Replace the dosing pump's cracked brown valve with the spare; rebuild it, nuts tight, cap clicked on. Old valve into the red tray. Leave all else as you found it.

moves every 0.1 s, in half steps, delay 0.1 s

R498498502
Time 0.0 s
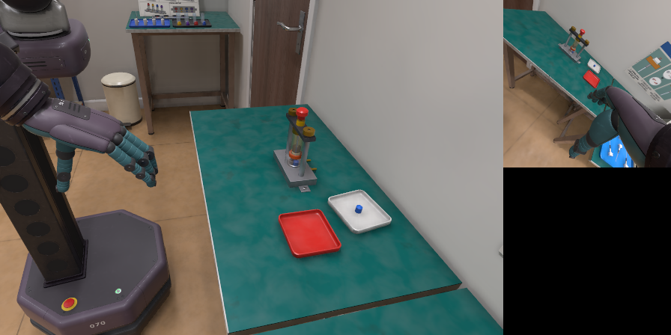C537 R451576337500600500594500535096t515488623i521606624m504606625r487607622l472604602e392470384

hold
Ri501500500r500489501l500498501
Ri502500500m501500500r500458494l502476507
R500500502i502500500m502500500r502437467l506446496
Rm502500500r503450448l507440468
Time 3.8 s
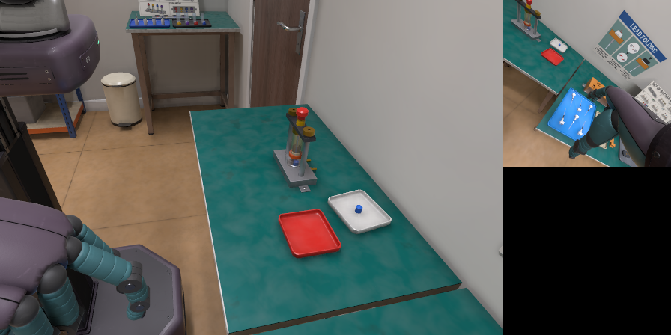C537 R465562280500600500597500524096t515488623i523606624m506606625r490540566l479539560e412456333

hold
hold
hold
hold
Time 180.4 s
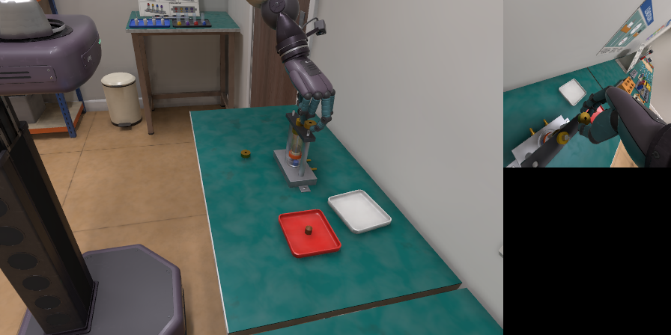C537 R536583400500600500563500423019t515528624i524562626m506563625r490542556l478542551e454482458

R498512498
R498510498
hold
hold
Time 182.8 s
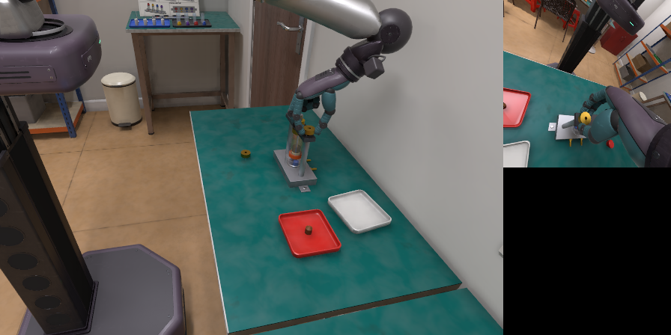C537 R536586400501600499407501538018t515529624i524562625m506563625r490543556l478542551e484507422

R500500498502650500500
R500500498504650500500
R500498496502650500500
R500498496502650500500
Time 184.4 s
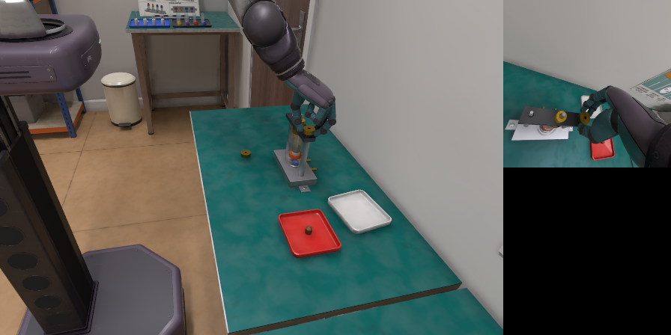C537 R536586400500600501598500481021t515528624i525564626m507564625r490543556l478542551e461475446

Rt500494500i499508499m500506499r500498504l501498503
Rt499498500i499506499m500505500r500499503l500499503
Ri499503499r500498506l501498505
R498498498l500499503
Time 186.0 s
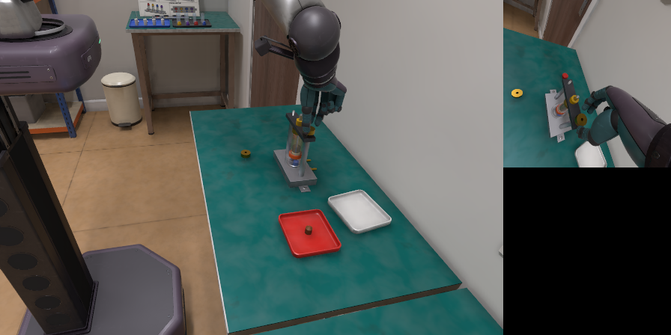C537 R536583400501600499529501596032t515523624i524570625m507571625r490540566l479539559e479487424

R495500494500346502500
R496498496500346502500
R496498498500346502500
R496498498500346502500
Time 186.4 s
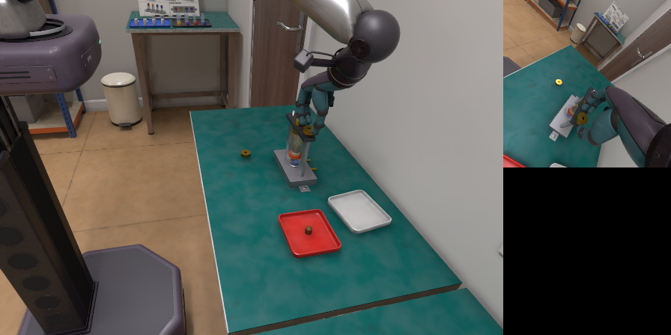C537 R536583400501600500448501585032t515523624i524570625m507571625r490540566l479539559e484498419

R498500498500346502500
R498500500498346502500
R498500502498346502500
R498498502498346502500
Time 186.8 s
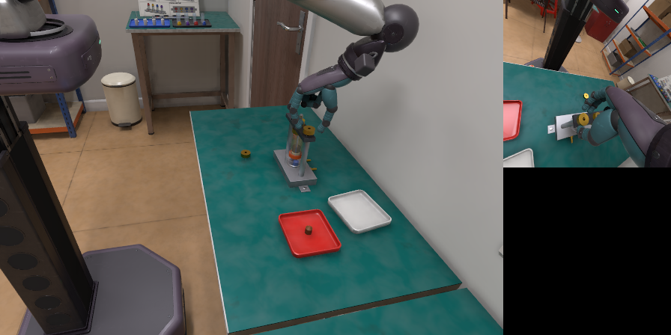C537 R536583399501600500404501529032t515523624i524570625m507571625r490540566l479539559e484505422

R498498502498346500500
R498496500498344500500
R498496500498344500500e406492644
R498496500496344500500e396492640
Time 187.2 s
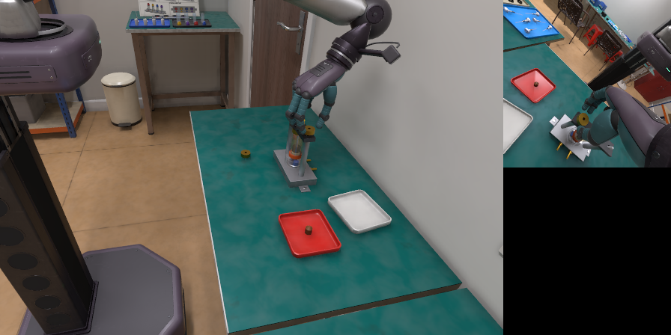C537 R536583400501600501414501449032t515523624i524570625m507571625r490540566l479539559e477505439

R498496498496344500500e389492628
R498494498496344498500e393482608
R498492496498344498500
R497492494498346496500
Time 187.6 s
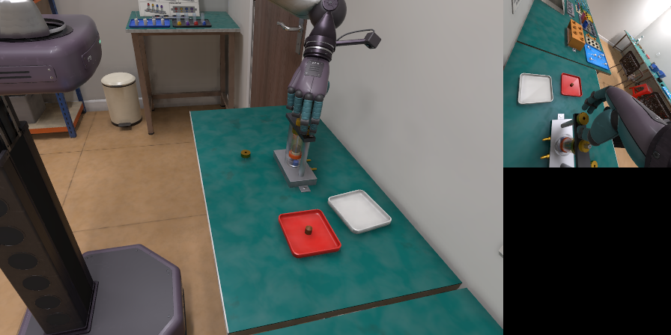C537 R536584400499600502481502402032t515523624i524570625m507571625r490540566l479539559e461503459

R495494494498352496500
R493498493498360496500
R494496497495392494500
R496494498497434494500
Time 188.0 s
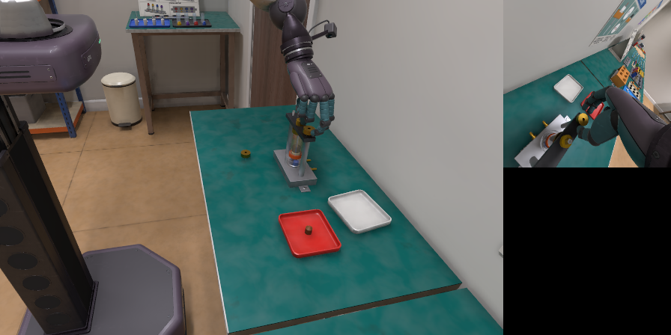C537 R536584399498600501565503424032t515523624i524570625m507571625r490540566l479539559e456478453

R498492502
hold
hold
hold
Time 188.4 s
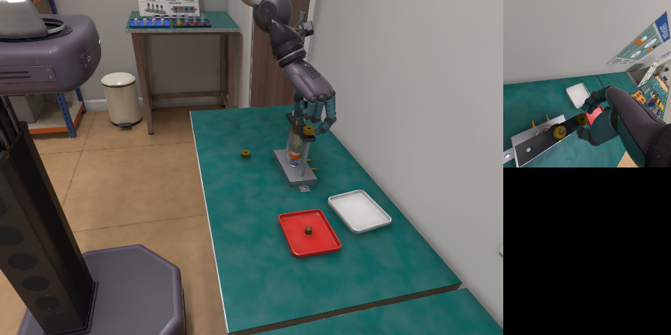C537 R536583400500600500579500439032t515523624i524570625m507571625r490540566l479539559e457471448

R498510498t500502500i500499500m500498500
R496518498t500504500i500497500m500495500
R496520498500502500500i500496500
R498512498500504500500t500504500m500495500
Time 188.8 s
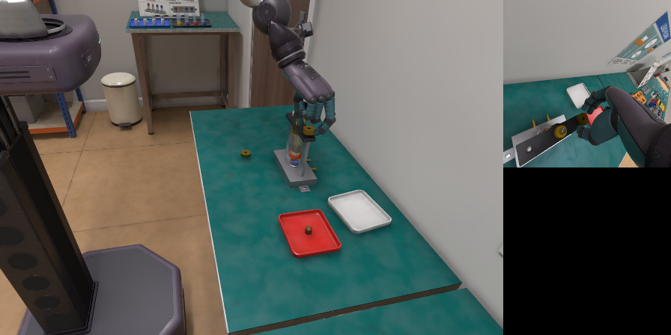C537 R536585400500600500579500439027t516526624i524568625m507567625r490540566l479539559e458472448

R498504498500506500500t499503500i500496500m500495500
R498500498500506498500t499503500m500495500
R498500498500506500500t500498500i500496500m499500500
R498500496500512500500t500503499i499500500m500498499
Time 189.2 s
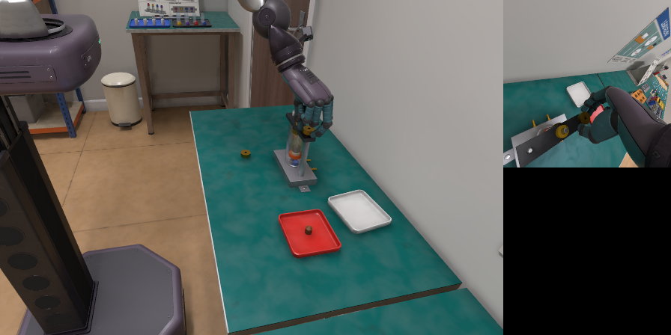C537 R536586400500600500577500436022t515528624i524565625m507564626r490540566l479539559e457474450

R498502496500546502500t501510498i499497499m500495498r500500498l500500499
R498500498500586500500t501513497i499496498m500493497r500500497l500500497e467646604
R500498500500620500500i499494498r500500497
R500496502500638498500t502514496i499493498r500500497l501501497
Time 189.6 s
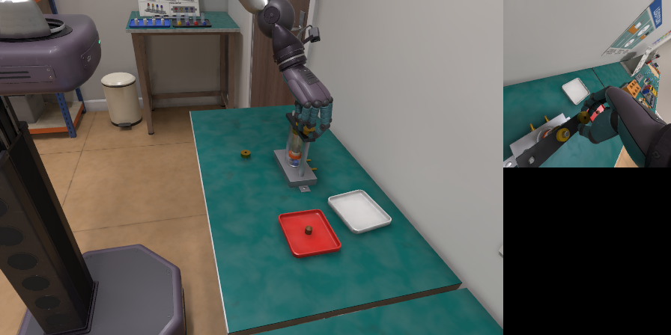C537 R535586399499600501564501423020t515528624i523565625m507562625r490540564l479539558e455484458

R500498500498648498500t503515495m499493497r500500497
R500498500498652500500t504516495i499493498r500500497l501501498
R500498498498654500500t504515496m500492497r500500497l500500498
R500498496498654502500i499492498l500500498
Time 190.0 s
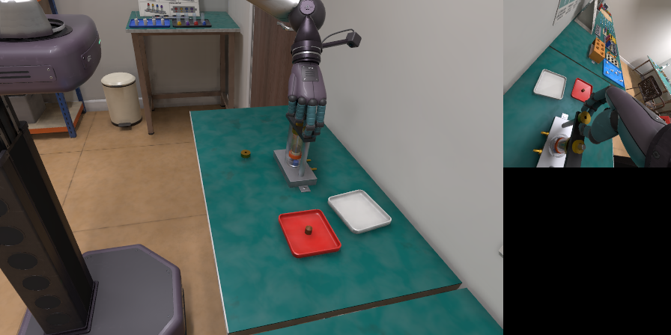C537 R536586400501600501483501401019t514530624i523565625m506563625r490540560l479541555e462509459

R498498496500654502500r500501497l500500498
R498498496500654502500
R497496494502654502500l500501498
R497496494502654502500
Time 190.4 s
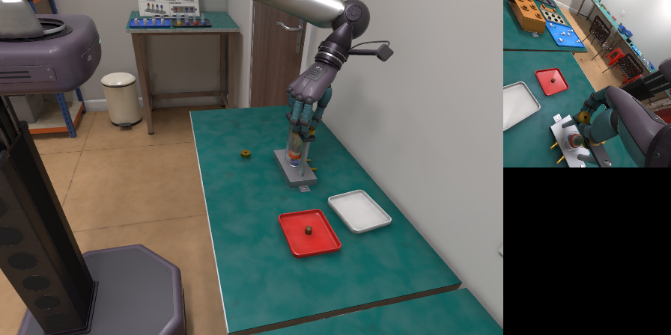C537 R536586400501600499416501446019t514529624i524565625m506562625r490541557l479541552e477513441

R497496492502654502500r500501499e557482371
R497496494504654502500e543466389
R497496494504656502500
R497496494504656502500t504517495i499494498m499494498r499502499
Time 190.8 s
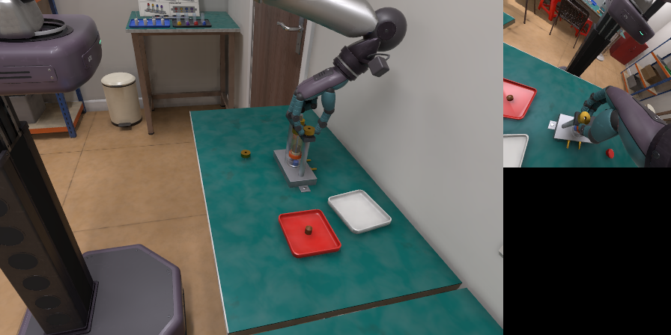C537 R536586400501600499403501525019t514528624i524563625m506562625r490542556l478541551e484509424

R497496494502656500500
R497496494502656500500
R498496496502656500500
R498496496502656500500
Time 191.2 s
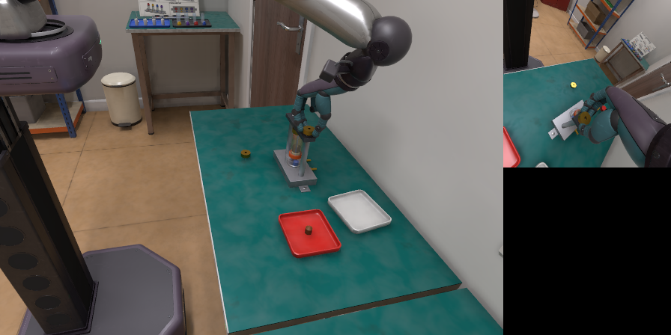C537 R536586400500600499453501588019t513529624i524564625m505562625r490543556l478542551e483499421

R496496496502656500500
R496496496502656500500
R496496496502656498500e451432567
R496496496502656498500
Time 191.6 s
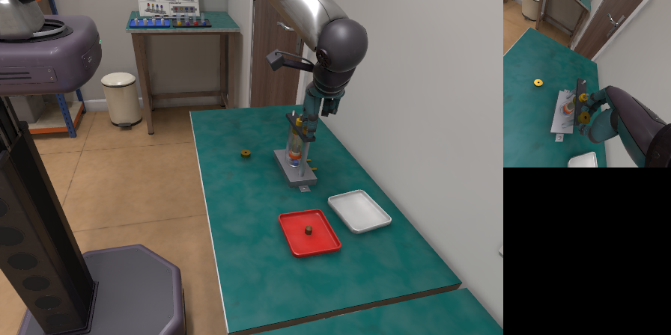C537 R536586400500600500533500594019t514529624i524564625m505562625r490543556l478542551e478488428

R496496496500656498500
R496496498500656500500e425454592
R494496499500656500500
R494496499500652498500t504514496
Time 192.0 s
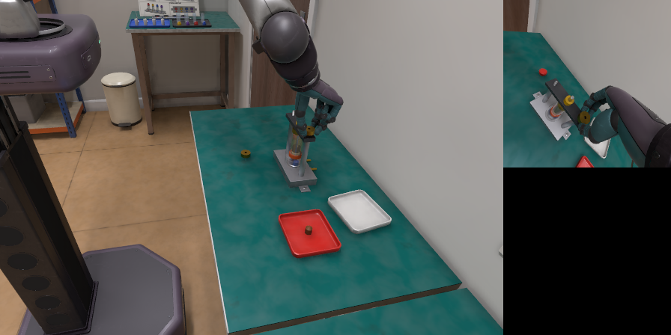C537 R536586400499600500592501539019t514529624i524564625m505562625r490543556l478542551e468480441

R496494498500618498500t502506499i500497499m500498499e441466550
R496494498t500499500i500501500m500501500
R496496498498534498500t500497500i500503500m500503500
R498496498t500495500i500504500m500504500
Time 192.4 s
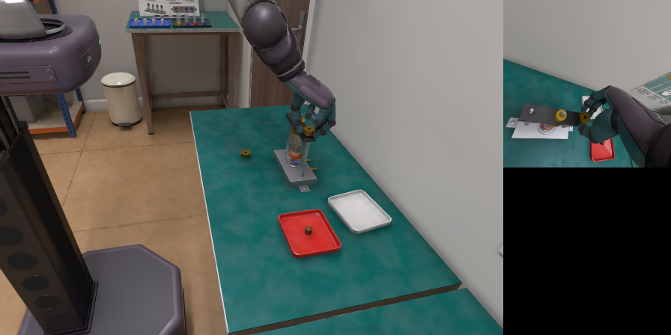C537 R536586400499600501599501483021t514528624i524565625m505563626r490543556l478542551e461476447

Ri500504500
Ri500501500m500505500r500499501l500499501
Ri500501500r500499502l501498503
Rt501499500m501502500r500498506l501498505
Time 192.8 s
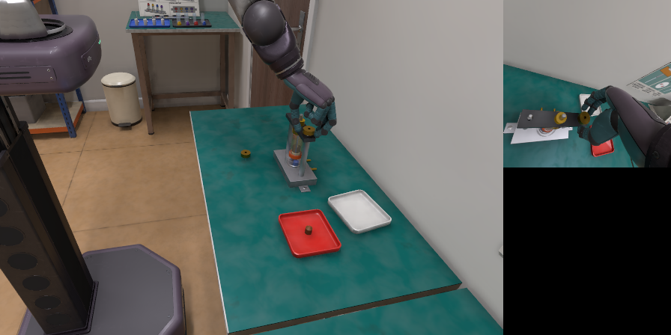C537 R536586400500600500597500478030t514524624i524569625m505569625r490542556l478541551e460476448

R498490498r500499504
R498482498500496500500r501497504
R498480498500462500500r500499505l500500502
R498486496500418500500
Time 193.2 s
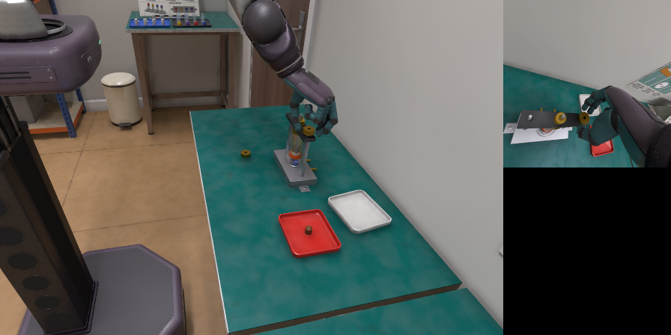C537 R536584400500600500598500479032t515523624i524570625m506570625r490540562l479539556e460474447

R498494496500378500500l500500502
R500496496502356500500
R500496496502348500500l500500502e579540411
R498498496502346500500
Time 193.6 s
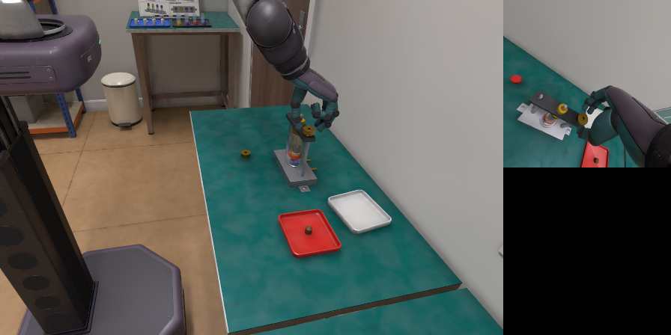C537 R536583400499600499596501530032t515523624i524570625m506570625r490540566l478539558e466477441

R496498496502344500500l501500501
R494500497502344500500
R494500497502344502500
R494500497502344502500e546578441
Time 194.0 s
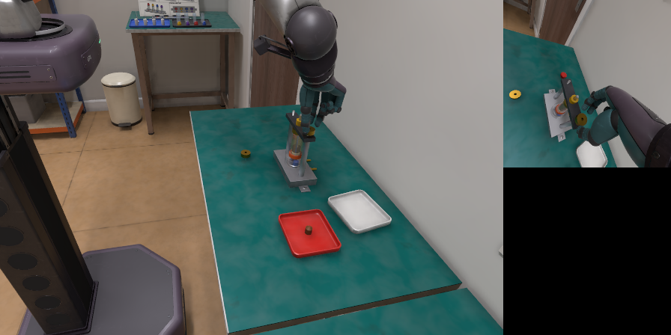C537 R536583400501600498542501591032t515523624i524570625m506570625r490540566l479539559e477484428

R496498496502344504500
R496498496500346504500
R496498496500346502500
R496500498500346502500
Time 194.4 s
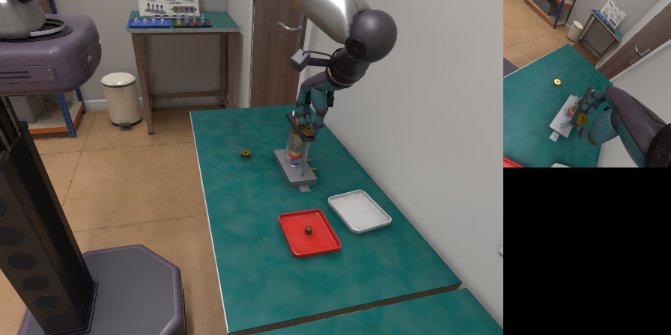C537 R536583400501600499451501587032t515523624i524570625m506570625r490540566l479539559e484499420

R498500498500346502500
R498500500500346502500
R498500500498346502500
R498498502498346502500
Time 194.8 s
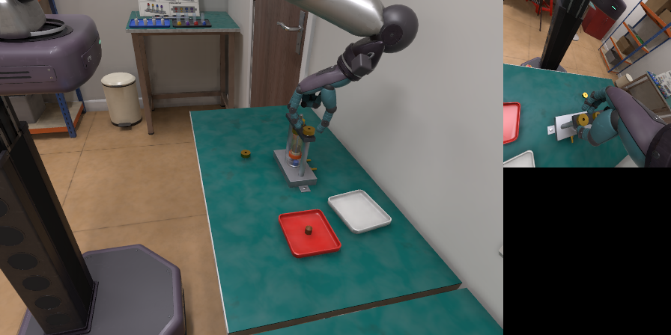C537 R536583399501600500403501523032t515523624i524570625m506570625r490540566l479539559e483506425

R498498502498346500500
R498496502498346500500
R498496500498346500500
R498496500496344500500e400490637
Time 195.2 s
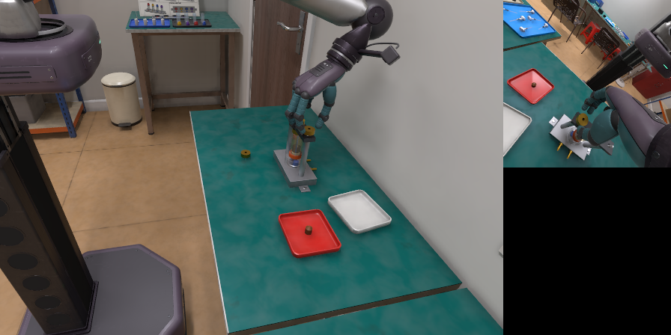C537 R536584400501600501417501444032t515523624i524570625m506570625r490540566l479539559e474505444

R498494498496344500500
R498496498496344498500e389482612
R498492496498344498500e400460585
R498494496498346496500e424422546
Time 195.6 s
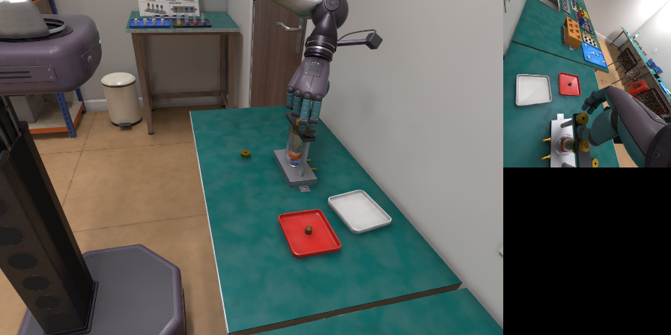C537 R536584400499600502487502401032t515523624i524570625m506570625r490540566l479539559e458502462

R495494494496352496500
R495498492498360496500
R493496495496384496500
R496494496497424494500
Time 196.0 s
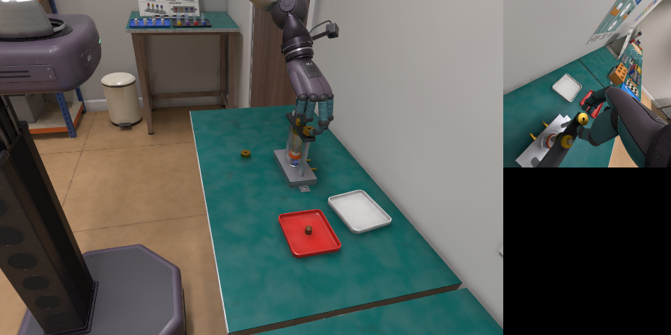C537 R536584400498600501562503421032t515523624i524570625m506570625r490540566l479539559e455480456

hold
hold
hold
hold
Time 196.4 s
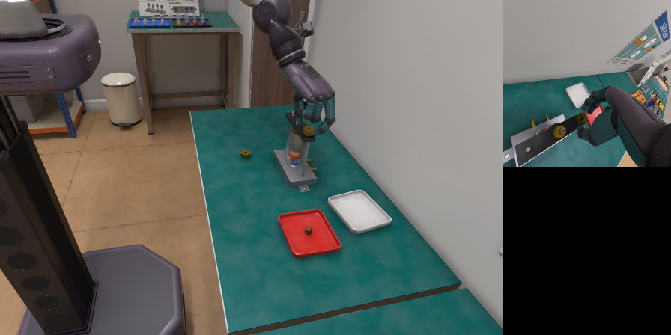C537 R536583400500600500579500439032t515523624i524570625m506570625r490540566l479539559e457471448

hold
R498510498t500504501i500496501m500495500
R498520498
R498520498500502500500t500505500i500495500m500494500
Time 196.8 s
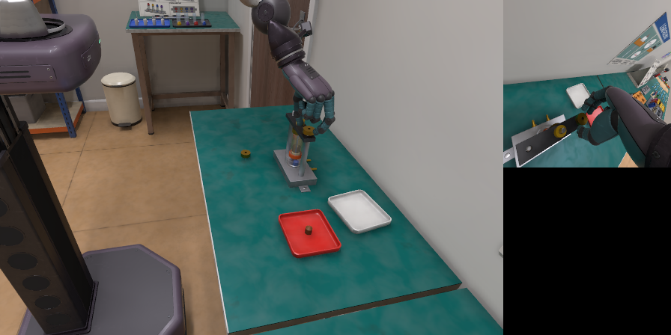C537 R535584400500600500579500439026t515526625i524567626m506566626r490540566l479539559e457472448

R500512498500504500500t500506500i500493500m500494500
R500504498500506500500t500506500i500493500m500494500
R498500498500506500500t500504499i499498499m500498499
R498502498500506500500t501511496i498496497m500496497r500500498l500500498
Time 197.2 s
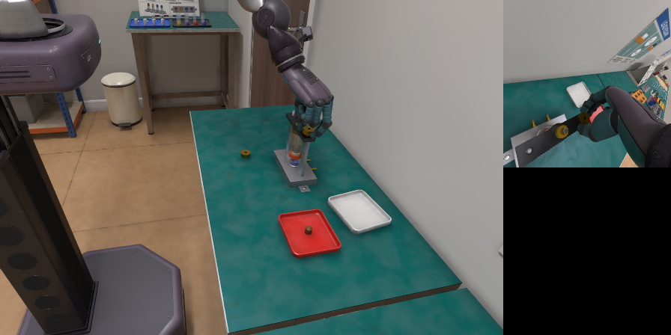C537 R536586400500600500577500437020t515528625i524563626m506563626r490540566l479539559e458474450

R498502498500512500500t502518494i498493497m499493496r500500497
R498502496502544500500i499491497l501500497
R498500498500582500500m500492497r500500497e466644602
R500500498500616500500t502517495r500500497l501501498
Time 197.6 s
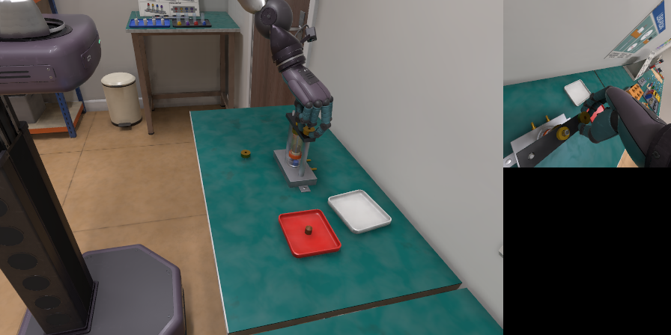C537 R536586400500600501565501424019t515529624i524563625m506562625r490540563l479539556e455484458

R500498500498636500500i498492498l500500498
R498498500498648500500r500500497l500500498
R498500498498652500500
R498500498498654500500t504517495m499492497r500501497l500501498
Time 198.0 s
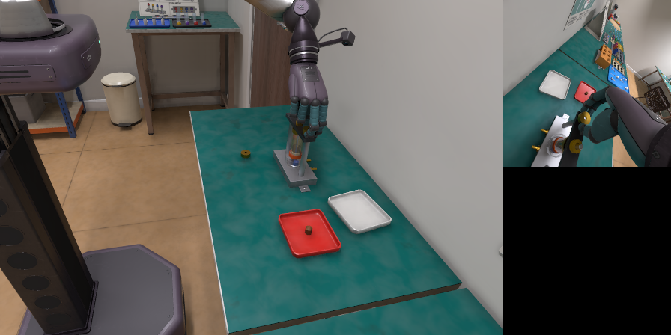C537 R536586400501600501495501400019t514529624i524563625m507563625r490540559l479540554e458507463

R498500498498654502500
R498500496500654502500
R498500496500654502500r500501499l500501498
R498500496502654502500
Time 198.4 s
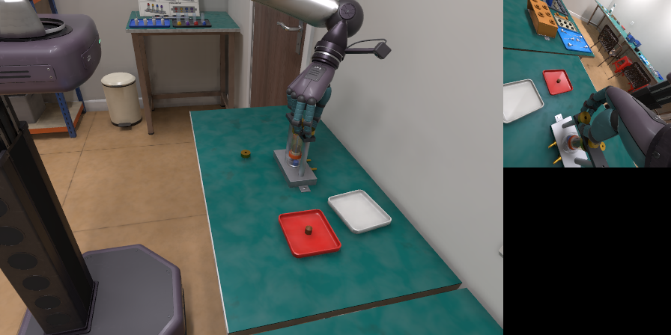C537 R536586400502600500423501436019t515529624i524563625m506563625r490541557l478541552e473513446

R498498496502654502500
R497498494504654502500r500501499e557484371
R497498494504654502500
R497498494504656502500e525456415
